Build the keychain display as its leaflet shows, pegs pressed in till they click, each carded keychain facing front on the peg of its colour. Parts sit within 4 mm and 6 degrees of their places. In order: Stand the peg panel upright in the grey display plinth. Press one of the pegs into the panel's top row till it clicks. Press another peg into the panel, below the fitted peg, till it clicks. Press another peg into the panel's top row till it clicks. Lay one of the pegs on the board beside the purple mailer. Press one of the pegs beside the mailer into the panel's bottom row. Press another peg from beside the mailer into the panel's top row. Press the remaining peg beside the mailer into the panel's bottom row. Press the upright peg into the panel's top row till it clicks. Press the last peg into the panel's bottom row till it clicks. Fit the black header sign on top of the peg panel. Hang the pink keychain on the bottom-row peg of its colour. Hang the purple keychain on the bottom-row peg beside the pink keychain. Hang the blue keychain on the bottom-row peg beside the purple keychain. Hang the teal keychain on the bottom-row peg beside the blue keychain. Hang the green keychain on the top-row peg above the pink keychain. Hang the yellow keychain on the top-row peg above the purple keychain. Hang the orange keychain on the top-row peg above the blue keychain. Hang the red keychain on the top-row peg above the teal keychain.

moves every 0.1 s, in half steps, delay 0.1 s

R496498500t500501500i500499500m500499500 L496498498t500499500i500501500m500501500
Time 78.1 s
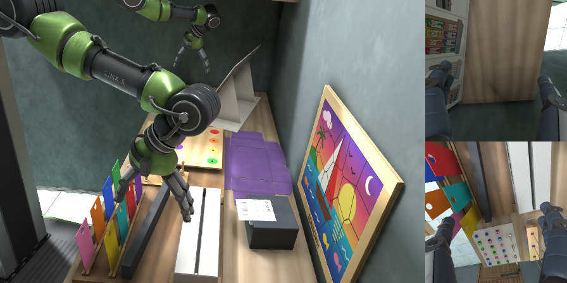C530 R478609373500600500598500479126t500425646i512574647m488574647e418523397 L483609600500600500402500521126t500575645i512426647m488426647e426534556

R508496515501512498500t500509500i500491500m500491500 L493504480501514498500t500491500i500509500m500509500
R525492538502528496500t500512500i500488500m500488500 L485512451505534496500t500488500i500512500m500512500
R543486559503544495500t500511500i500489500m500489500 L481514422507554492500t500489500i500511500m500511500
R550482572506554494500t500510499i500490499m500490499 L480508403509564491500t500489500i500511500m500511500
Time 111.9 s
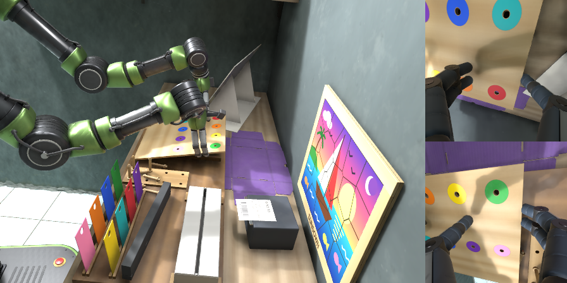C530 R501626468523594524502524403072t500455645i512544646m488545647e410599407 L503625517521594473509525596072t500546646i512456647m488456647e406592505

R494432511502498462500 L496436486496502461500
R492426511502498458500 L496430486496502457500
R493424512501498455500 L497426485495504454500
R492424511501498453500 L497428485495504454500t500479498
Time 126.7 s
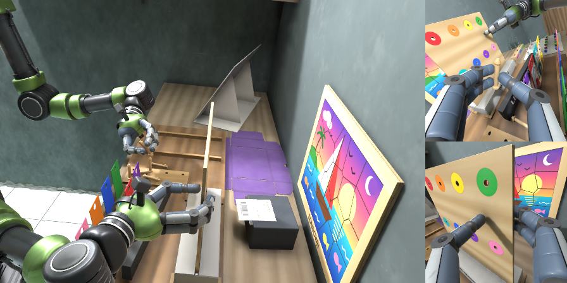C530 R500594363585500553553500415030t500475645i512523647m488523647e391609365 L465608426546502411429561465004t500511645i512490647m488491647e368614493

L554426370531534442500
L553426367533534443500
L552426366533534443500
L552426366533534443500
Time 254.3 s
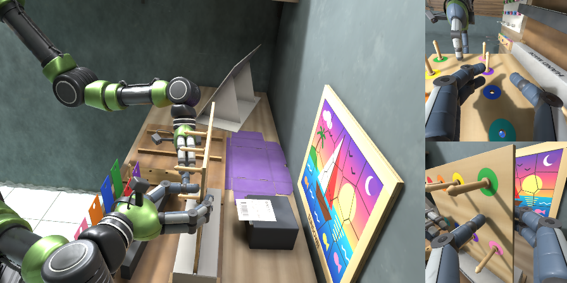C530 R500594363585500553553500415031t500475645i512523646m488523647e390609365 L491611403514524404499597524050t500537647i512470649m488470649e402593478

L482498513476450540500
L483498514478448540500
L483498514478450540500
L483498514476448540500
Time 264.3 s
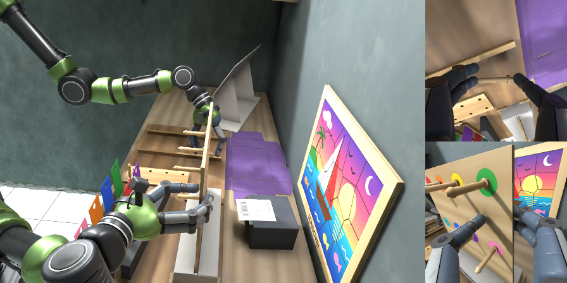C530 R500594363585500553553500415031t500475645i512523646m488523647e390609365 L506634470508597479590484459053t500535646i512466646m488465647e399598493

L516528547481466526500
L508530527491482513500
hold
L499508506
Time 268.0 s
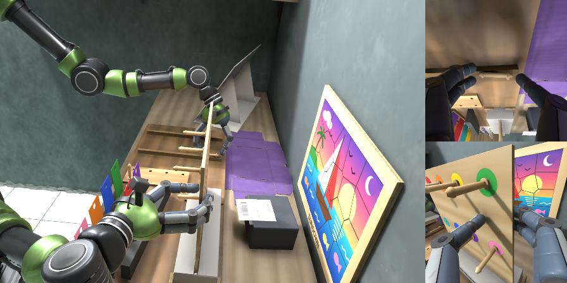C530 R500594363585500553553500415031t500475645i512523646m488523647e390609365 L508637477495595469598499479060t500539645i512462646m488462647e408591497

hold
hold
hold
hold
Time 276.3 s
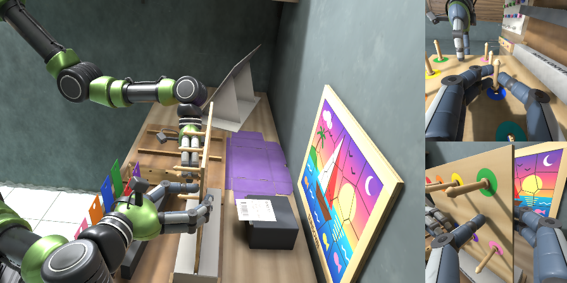C530 R500594363585500553553500415031t500475645i512523646m488523647e390609365 L494610401507526404501597526004t500510645i512489646m488490646e408588476

L504502505
L505498503
L504496500
L504498500
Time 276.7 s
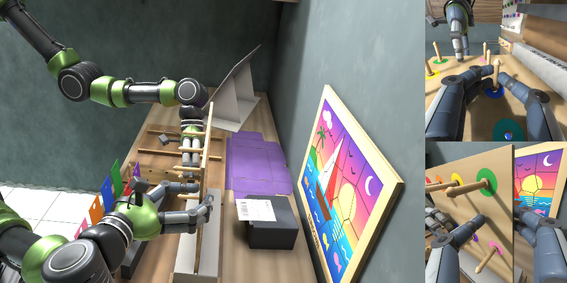C530 R500594363585500553553500415031t500475645i512523646m488523647e390609365 L495611401505525403506597525004t500510645i512489646m488490646e408587476

L504498502
Rm500499500
Ri500499500
L499498502
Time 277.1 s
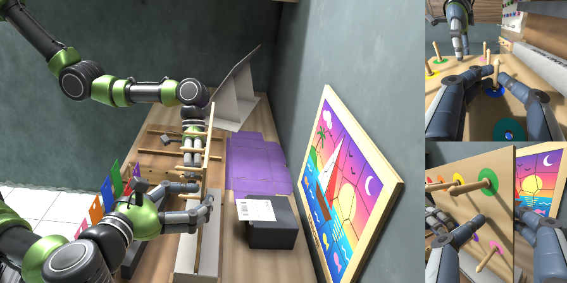C530 R500594363585500553553500415031t500475645i512524646m488524647e390609365 L496611401505525403506597525004t500510645i512489646m488490646e409586476

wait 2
Rm500498500 L497498501502498501500t500492497i500506498m500507497
Ri500498500 L496496503501494503500i500507498m500508497
L499496502
Lt500492497
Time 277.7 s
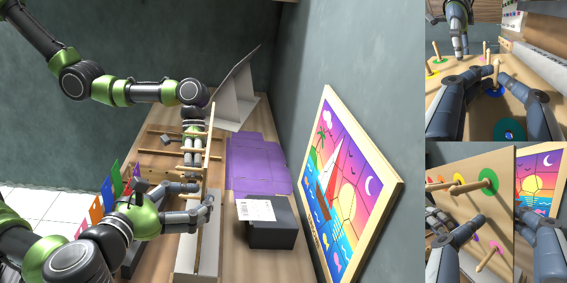C530 R500594363585500553553500415031t500475645i512524647m488524647e390609365 L496611401506525403505597526004t500510645i512489646m488490646e409586476

Ri500498500m500498499 L501498503
L503498504
L504498502
hold
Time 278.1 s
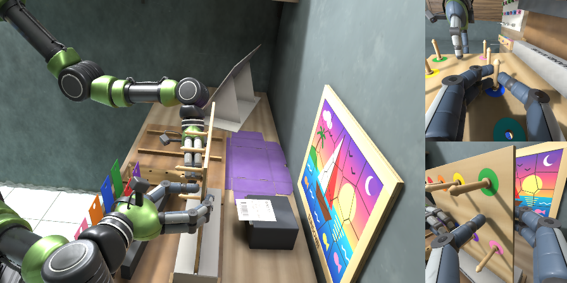C530 R500594363585500553553500415031t500475645i512524647m488523647e390609365 L496610401507525404504597526003t500510645i512489646m488490646e409587476

hold
Ri500497499
Rm500497499
hold
Ri500497499
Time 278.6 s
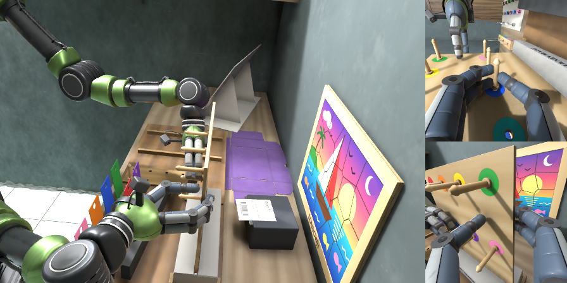C530 R500594363584500554554500416031t500475645i512523647m488523646e390609365 L496610401507525404504597526003t500510645i512489646m488490646e409586476

hold
L501498503500500500500t500486494i500512495m500512495
R495498502 L503498504500502500500t500478488i500518491m500518491
R492498502 Lt500477488i500519491m500519491
L505496503500502500500t500478488
R489498503i500497499 L507496504i500519490
R489498503 L512496504
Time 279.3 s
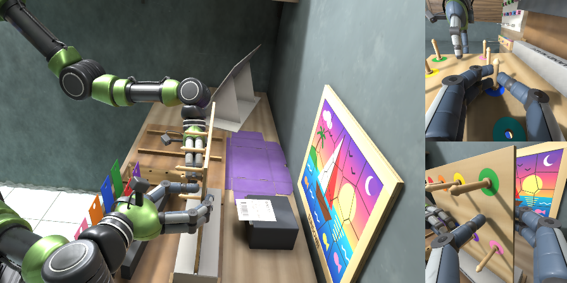C530 R500594363584500554554500416031t500475645i512524647m488524646e390609365 L497611401506525403504597526002t500509645i512490646m488490646e410585476

R487498502 L514496503
Rm500495499 L514496503
R488498501i500494498 L514496503
Rm500493499 L514496503t500477487i500517492
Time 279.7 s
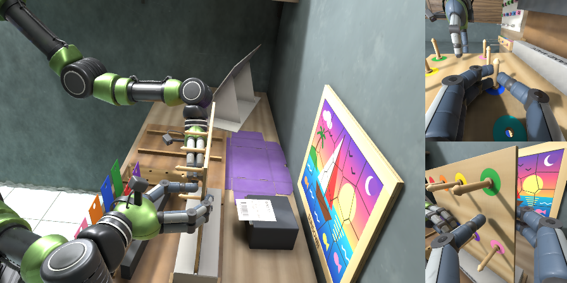C530 R499594364584500554554500416033t500475645i512526647m488526647e390609365 L497611401505526403504597526002t500509645i512490646m488490646e411584476

Ri500493498m500492498
Ri500492498 L510496503
Ri500491497m500491498 L507496504
R495498502m500490497 L504496505
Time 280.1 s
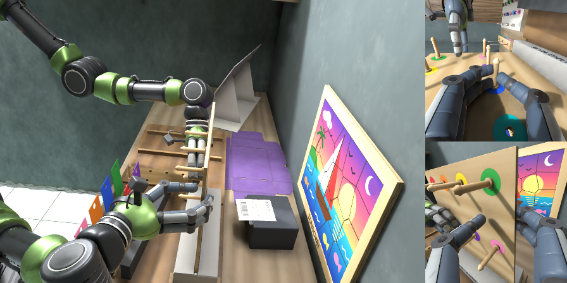C530 R499594364584500554554500416034t500475645i512526647m488526647e390609365 L498611401505526403504597526002t500508644i512489646m488490646e412583475

R497498501i500490497 L500496504
R500498500i500490497m500490497 L497496505
R499498502 L495496504
hold
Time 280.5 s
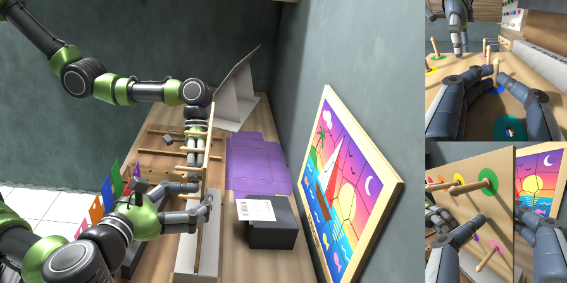C530 R500594363584500554554500416029t500475645i512522646m488522646e390609365 L498611401505526403504597526002t500509644i512489646m488490646e411584476

Ri500495499
Rm500496499
Ri500497500m500497499
R496498503i500498500m500498500
Ri500499500 Lt500483491i500513494m500514494
Rm500499500 L498496504t500494497i500505498m500505498
Ri500500501m500499500 Lt500501500i500499500m500499500
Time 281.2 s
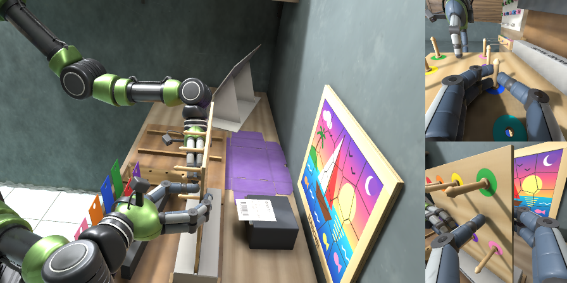C530 R500594363584500553553500416027t500475645i512520646m488520646e390609365 L497611401506526403504597526003t500510645i512489646m488490646e410585476

Ri500501500m500499500 L496496507t500502500i500498500m500498500
Ri500501500m500501500 L493494517t500503500i500497500m500497500
Ri500501500 L480488546496496507500t500503500i500496500m500496500
Ri500502500m500501500 L463486578491490516500t500506500i500496500m500496500
Rm500501500 L438490598481480535500
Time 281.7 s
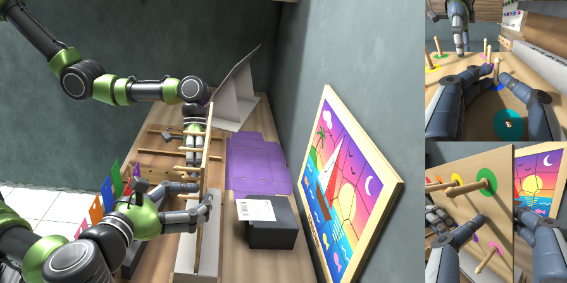C530 R500594363584500553553500416028t500475645i512521646m488521646e390609365 L496610405506525403502597525010t500513645i512485646m488486646e409586477

Rm500502500 L418496601472470551500m500498500
L404502598465464565500
L398508593462460570500
L393512588461460572500
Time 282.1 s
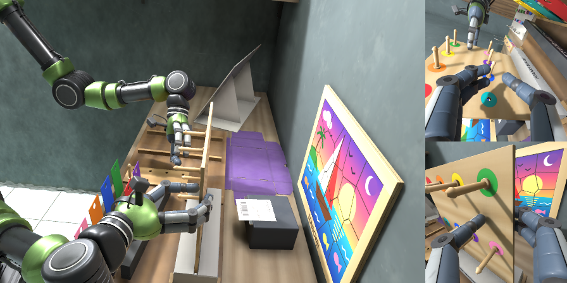C530 R500594363585500553553500415030t500475645i512522646m488523646e390609365 L485609421517515403473596510017t500517645i512483646m488484646e398599486

L392518583460460574500
L391524575460460574500
L389532567458460573500
L389542558458460573500
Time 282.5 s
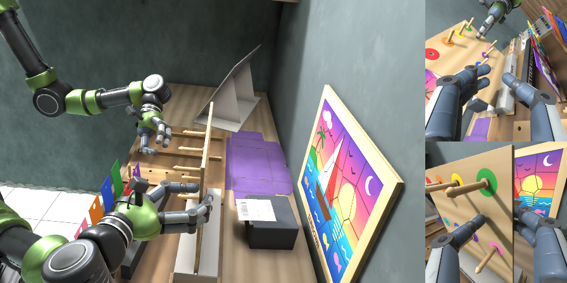C530 R500594363585500553553500415030t500475645i512523646m488523646e390609365 L469612434536506407439577481017t500518645i512483646m488483646e378611494

L390550552458460573500
L396560546460460574500
L402572543461460572500
L418588538462460570500
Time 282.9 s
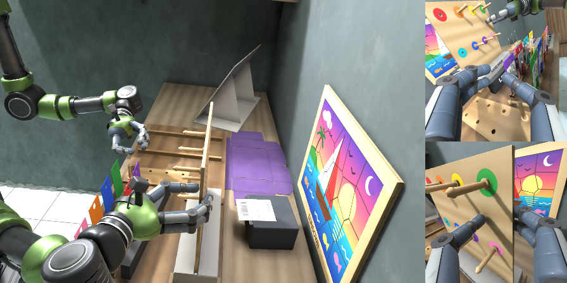C530 R500594363585500553553500415030t500475645i512523646m488523646e390609365 L452620442554505416422540452017t500518645i512483646m488483646e353618497

L436600529464462567500
L471590507473472549500
L504572484484482530500
L523546469
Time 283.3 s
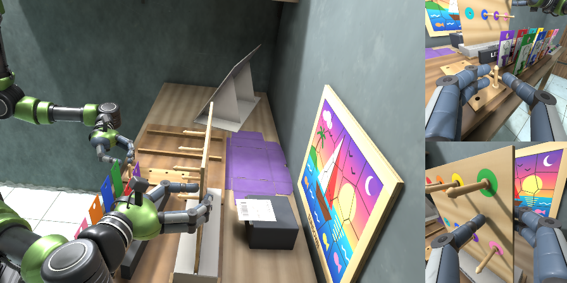C530 R499594363585500553553500415030t500475645i512523646m488523646e390609365 L444635446567511427426504433017t500518645i512483646m488483646e334618496

L529528468
L520512479
L508504489
hold
